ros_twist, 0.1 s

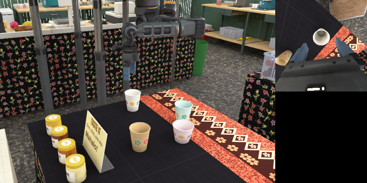R 332 -455 198, 0 0 -100, 0 100 0, 94. Camera 698 -1638 658, -24 88 -41, 96 27 1

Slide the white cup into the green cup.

twist: {linear: {x: 0.034, y: -0.008, z: -0.115}, angular: {x: 0.00, y: 0.00, z: 0.00}}
gripper: {position: 0.094}
